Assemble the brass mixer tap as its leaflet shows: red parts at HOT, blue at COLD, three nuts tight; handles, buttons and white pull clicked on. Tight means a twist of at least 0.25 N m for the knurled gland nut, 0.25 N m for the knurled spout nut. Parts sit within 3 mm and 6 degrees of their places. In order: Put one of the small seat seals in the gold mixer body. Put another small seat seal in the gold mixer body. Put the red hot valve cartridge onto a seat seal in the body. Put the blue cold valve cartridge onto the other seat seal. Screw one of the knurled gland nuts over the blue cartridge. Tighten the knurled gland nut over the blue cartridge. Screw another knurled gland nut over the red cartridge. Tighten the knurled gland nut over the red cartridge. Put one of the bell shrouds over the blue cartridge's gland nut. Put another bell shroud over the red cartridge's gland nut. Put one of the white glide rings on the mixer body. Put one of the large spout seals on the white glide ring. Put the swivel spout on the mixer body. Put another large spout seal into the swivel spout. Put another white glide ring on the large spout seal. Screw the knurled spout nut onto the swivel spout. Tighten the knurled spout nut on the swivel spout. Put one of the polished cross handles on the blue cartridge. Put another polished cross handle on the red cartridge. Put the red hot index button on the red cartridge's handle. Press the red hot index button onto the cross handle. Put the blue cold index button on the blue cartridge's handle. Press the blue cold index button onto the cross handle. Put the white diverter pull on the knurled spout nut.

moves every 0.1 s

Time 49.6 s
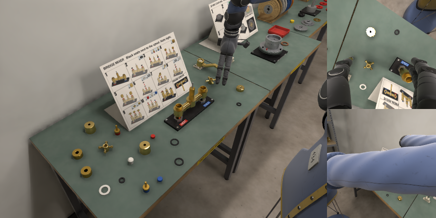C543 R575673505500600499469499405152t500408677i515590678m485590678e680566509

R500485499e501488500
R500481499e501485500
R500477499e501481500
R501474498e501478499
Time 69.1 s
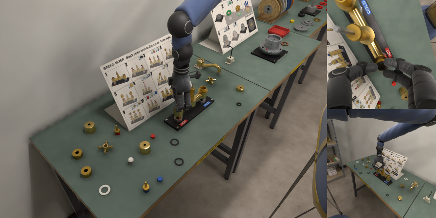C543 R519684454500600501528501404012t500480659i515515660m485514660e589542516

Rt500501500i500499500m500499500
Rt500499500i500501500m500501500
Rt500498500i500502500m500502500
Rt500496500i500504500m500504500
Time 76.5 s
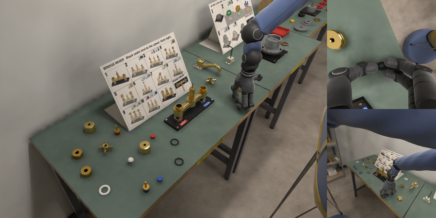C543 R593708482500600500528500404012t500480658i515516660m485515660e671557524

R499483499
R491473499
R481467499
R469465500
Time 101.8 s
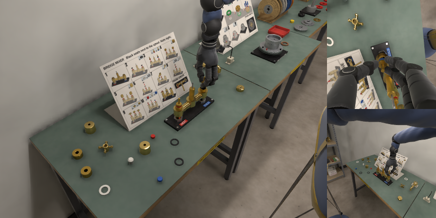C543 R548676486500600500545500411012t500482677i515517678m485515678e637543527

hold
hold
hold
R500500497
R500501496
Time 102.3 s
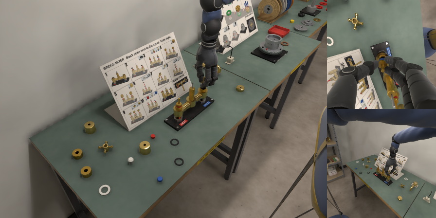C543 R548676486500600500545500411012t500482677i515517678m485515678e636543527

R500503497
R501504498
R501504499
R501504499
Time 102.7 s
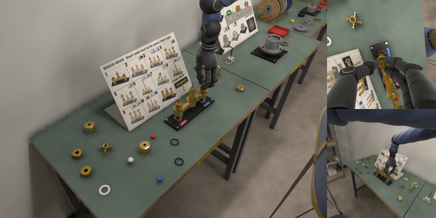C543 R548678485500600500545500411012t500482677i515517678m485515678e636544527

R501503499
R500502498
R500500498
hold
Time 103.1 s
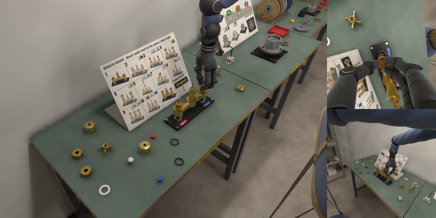C543 R548679485500600500545500411012t500482677i515517678m485515678e635545527

hold
Rt500505498i500497499m500496499
Rt500501500i500499500m500499500
Rt500499500i500502500m500502500
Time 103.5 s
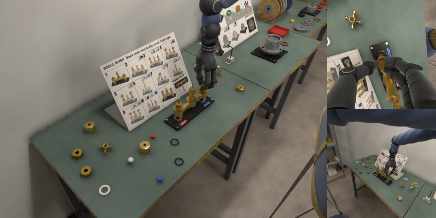C543 R548679485500600500545500411013t500480677i515517678m485515678e635545527

Rt500498500i500503500m500503500
Rt500497500i500504500m500505500
Rt500492500i500508500m500510500
Rt500485499i500516500m500517500
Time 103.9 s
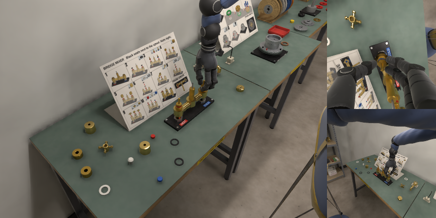C543 R548679485500600500545500411026t500475677i515523678m485522678e635545527

Rt500486499m500516500
hold
Rm500504500
Rt500499500
hold
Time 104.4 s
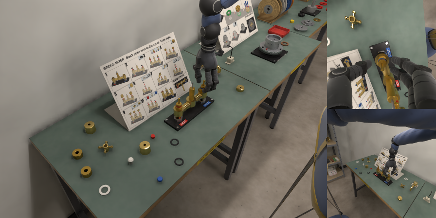C543 R548679485500600500545500411050t500463676i515535678m485535678e635545527

R501493499
R501482499
R499471497
R497464495500499500500e506486500
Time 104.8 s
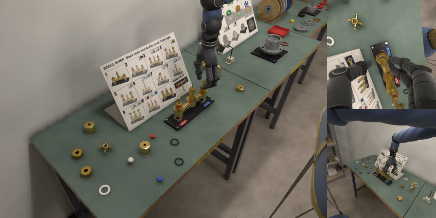C543 R548673485500600500545500410050t500463676i515535678m485535678e638542527

R491461492500497500500e498483499
R481462488500495500500e485482498
R471469481500492499500
R462477476500491499500
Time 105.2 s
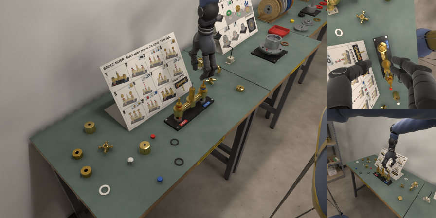C543 R542659482499600500550501413050t500463676i515535678m485535678e631534526

R457485473500490499500
R456490472500489500500e450492490
R457495472500488500500e450492488
R457498472500487501500
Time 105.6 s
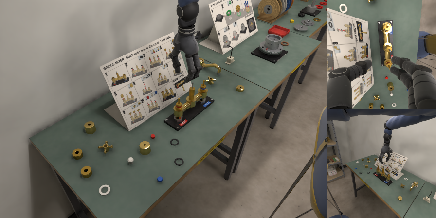C543 R521653469500600500565500424050t500463676i515535678m485535678e608530522

R456501471500486501500
R456505472500486500500
R456506472500486501500e451502480
R456507472500486501500
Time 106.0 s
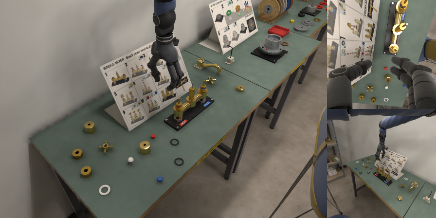C543 R504655458501600500578499437050t500463676i515535678m485535678e585530513

R457507472500485501500
R457509472500485501500
R457510473501485501500
R458510473501485501500e458507472
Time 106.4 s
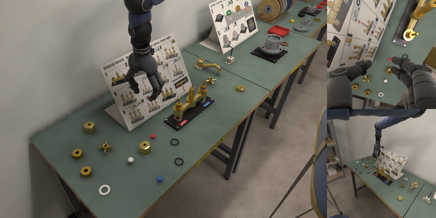C543 R482660445501600500591499459050t500463676i515535678m485535678e564533502

R458511473500486501500e460507471
R457512473500486501500e461508469
R457513473500486502500e462509467
R458513473500486502500
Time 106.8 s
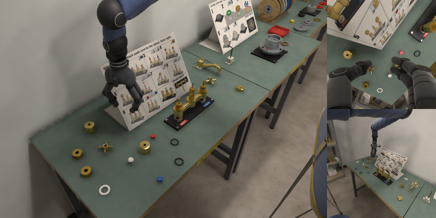C543 R463666433501600500598499480050t500463676i515535678m485535678e546535487

R458513473501487501500
R459515474501487501500
R459516473500488501500
R459517474500489502500
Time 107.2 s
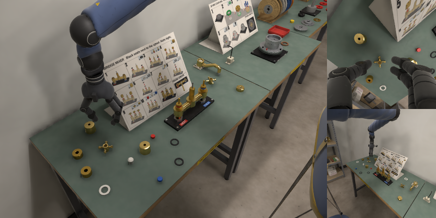C543 R444673422501600500600499500050t500463676i515535678m485535678e531540470

R459518474501490502500
R460519475501491501500
R461520476500493501500
R463523477500495502500
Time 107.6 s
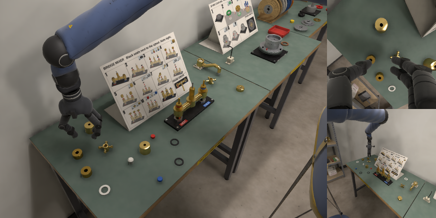C543 R428681412501600500599499513050t500463676i515535678m485535678e518549449

R471523482
R482521488
R491514494501500501500
hold
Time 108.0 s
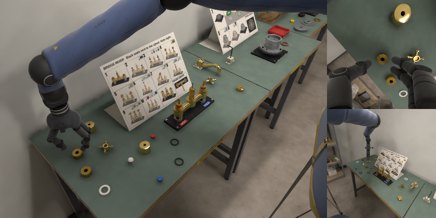C543 R417691405501600499599499516050t500463676i515535678m485535678e512558435

hold
hold
hold
hold
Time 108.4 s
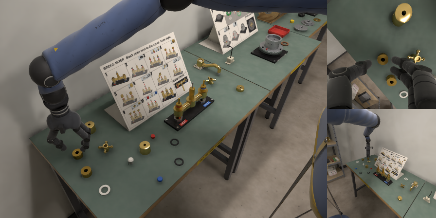C543 R417691405500600500599500516050t500463676i515535678m485535678e513558435

R501500499
R501500500
hold
hold
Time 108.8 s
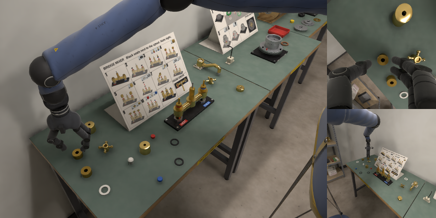C543 R417692405500600500599500516050t500463676i515535678m485535678e513558435

hold
R502509499
R502520499
R502524498
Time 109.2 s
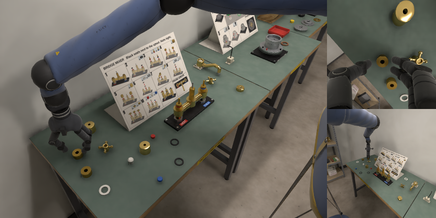C543 R417695406500600500599500516050t500463676i515535678m485535678e512561434

R501520498e499516485
R501511499e499511488
hold
hold
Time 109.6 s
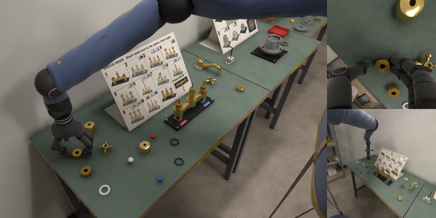C543 R417702405500600500599500516050t500463676i515535678m485535678e512565431

hold
hold
hold
Rt500508500i500492500m500491499
Rt500511500i500489500m500488499
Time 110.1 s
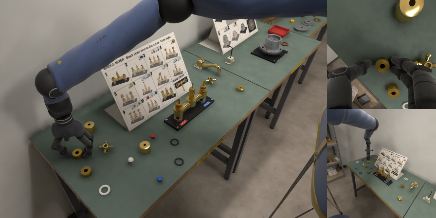C543 R417702406500600500599500516047t500464676i515534678m485534678e512565432

Rt500507500i500493500m500494500
Rt500506498i500495499m500495499
Rt500515495i500489497m500488497
Rt500520493i500485495m500484495
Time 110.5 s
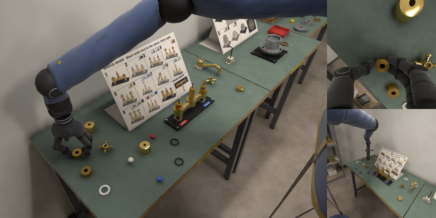C543 R417702406500600500599500516029t500474675i515525677m485526678e512565432

R501494498t500514496i500490497m500487496
R501487498m500486496
R507478503t500511497i500492498m500487497
R517472509500498500500t500511497m500488497
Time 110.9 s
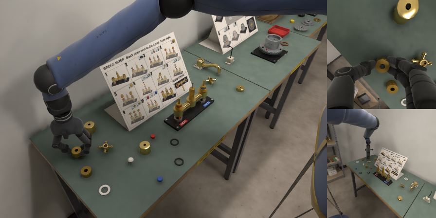C543 R418697406500600500599500516027t500475675i515523677m485525678e513561435

R527470515500496500500t500512496m500488496
R534470518500493500500t500513496i500491498m500487496
R539471521500491499500t500514495i500491497
R540473522499490499500t500513495i500492497
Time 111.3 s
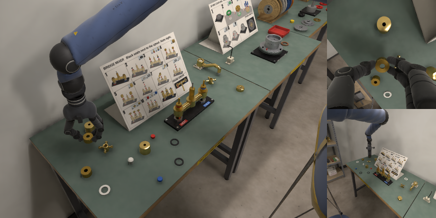C543 R432685414499600501597501526027t500474676i515523677m485525678e521547455

R541475522499489499500t500512496i500493498m500488497
R542476523500488499500m500489497
R542477523500488499500t500511497e526473533
R542478523500487499500i500493498
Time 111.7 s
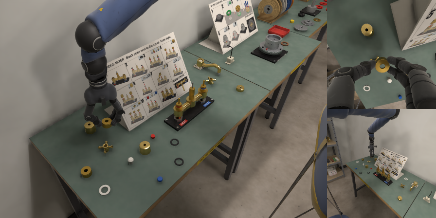C543 R450675425498600501591501542027t500475676i515523677m485525678e534535473

R542478523500486498500t500510497
R543479523499486498500i500494498
R543480524499486499500t500509497m500490497
R543481524500485499500
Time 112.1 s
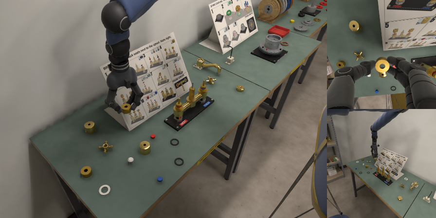C543 R468666436499600500580501560027t500474676i515523677m485525678e548524488

R543481524500485499500i500495498
R543481524500485499500e536479524
R544482524500485499500
R544483523500485499500e542493527
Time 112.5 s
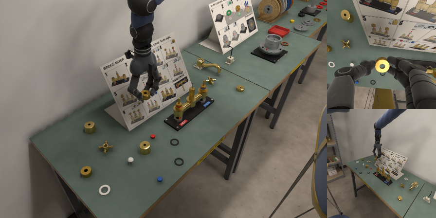C543 R487659447499600500564501577027t500474676i515524677m485525678e565514499

R544484524500485499500e547504530
R544485525500486499500
R544487525501486499500e548503525
R544487525501487499500e551510525
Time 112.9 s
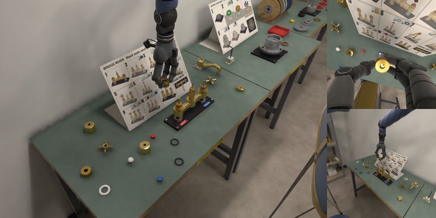C543 R506653459499600500546501589027t500474676i515524677m485525678e587514512

R545489525500487499500
R545491525500488499500
R545494525501489499500
R544497524501489499500e550504513
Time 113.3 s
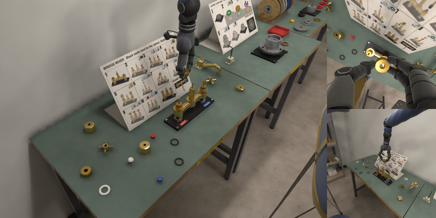C543 R526649471499600500528500596027t500474676i515524677m485525678e611516520

R544503524500490499500e553516513
R542510524500492500500e554526512
R537519520500494500500
R528528515
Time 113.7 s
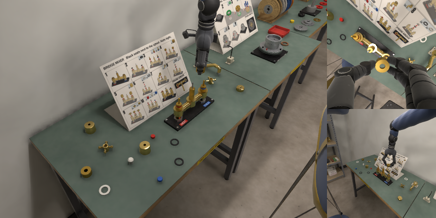C543 R544654482499600499516501599027t500474676i515524677m485525678e633524525

R518531509501499499500e516530504
R507529503e506530503
R503525500e501518502
R501520499e498510501
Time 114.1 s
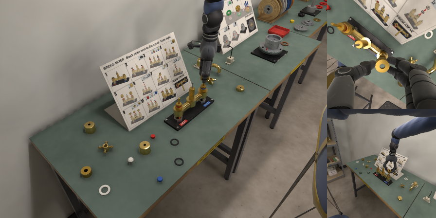C543 R548668484500600500515500599027t500474676i515524677m485525678e636534527

R501513498e500507501
R501505498e501507500
Re502504500
hold
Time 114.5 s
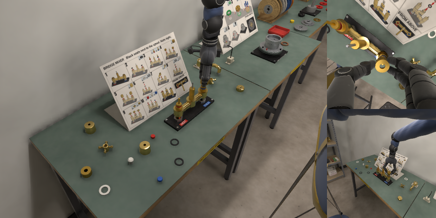C543 R549672484500600500515500599027t500474676i515524677m485525678e635536527

R500497499
hold
hold
R500498498
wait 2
R501498498
hold
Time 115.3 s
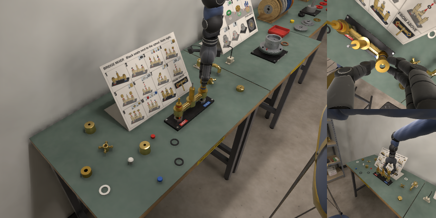C543 R549671484500600500515500599027t500474676i515524677m485525678e635536527

hold
R500499499
R499501499
R499503499
R500504499
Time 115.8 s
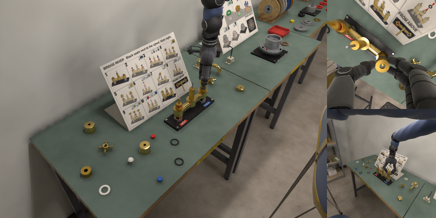C543 R548673484500600500515500599027t500474676i515524677m485525678e635537527

R501504499
R501504498
R500507498i500494499m500489496
R500509498
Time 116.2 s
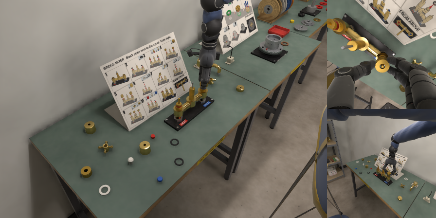C543 R548676484500600500515500599027t500474676i515524677m485525678e634538527

R501508499
R501506499
R500503499
R500502498
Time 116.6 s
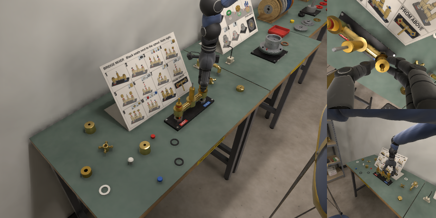C543 R548679485500600500515500599027t500474676i515523677m485525677e633540527

hold
R501500498
hold
hold
R501500498500511500500
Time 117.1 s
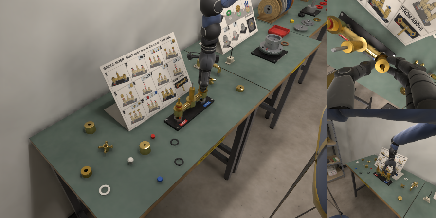C543 R548679485500600500517500599027t500474676i515523677m485525677e633540527

R501500498500524500500e507514501
R501500498499536500500
R501500499499545500500
R501500499499548500500
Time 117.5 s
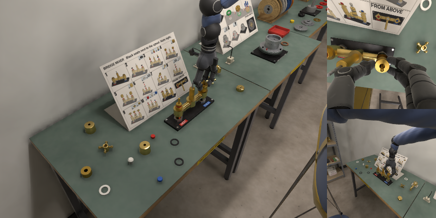C543 R548679485500600500568500574027t500474676i515523677m485525677e635544527

R501500499499548500500t500511497i500494498e504505500
R501500499500548500500
R501500499500548500500t500511496
R501500499499549500500
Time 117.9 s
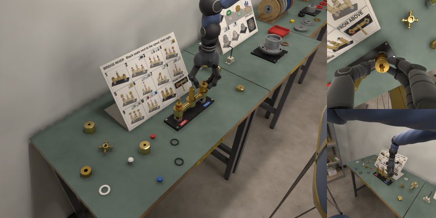C543 R548679485500600500599500511027t500474676i515523677m485524677e636546527

R501500499499549500500e504505500
R501499499500548500500
R501499498500548500500t500512496i500493498
R501499498500549500500t500513496m500489497e504505500
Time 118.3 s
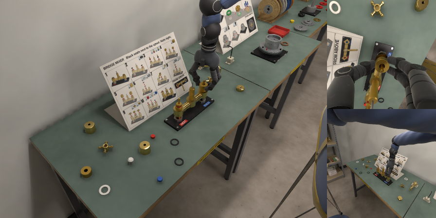C543 R548679485500600500581500441027t500474676i515523677m485524677e638549527

R501499499500548500500
R501499499500545500500
R501499498500542500500e501500500
R501499498500542500500
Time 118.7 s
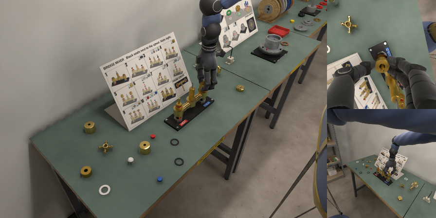C543 R548680485500600500526500403027t500474676i515523677m485524677e638549527

R501499498500544500500e502501500
R501499498500546500500
R501499498500548500500
R501499498500548500500e503503500
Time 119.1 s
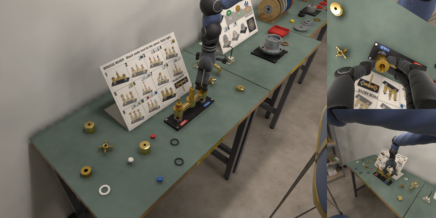C543 R549680485500600500457500410027t500474676i515523677m485525677e639551527

R501499498500548500500
R501499498500548500500
R501499498500548500500e504505500
R501499498500548500500
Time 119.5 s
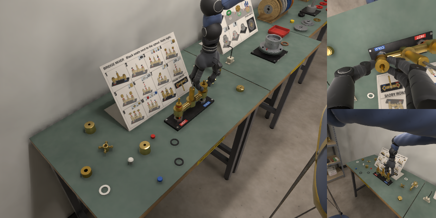C543 R549680485500600500408500462027t500474676i515523677m485525677e640552527

R501499498500547500500
R501499498500547500500t500511496m500490497e502502500
R500499498500548500500
R500499499499546500500
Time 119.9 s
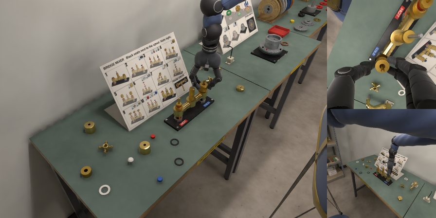C543 R549680484499600500405499532027t500474676i515523677m485525677e640553527

R500499499499540500500
R501499499500531499500
R501499499500516499500
Re499497500
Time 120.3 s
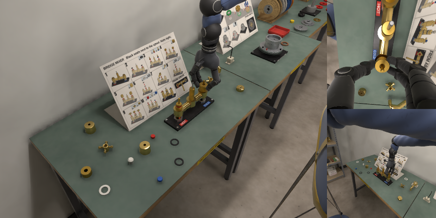C543 R548680484500600500424500565027t500474676i515523677m485525677e640555527

R501498499500500500500
hold
R502499499t500508498i500495499m500493499
Rt500502500i500499500m500498500
R501499499500498500500t500499500i500501500m500501500
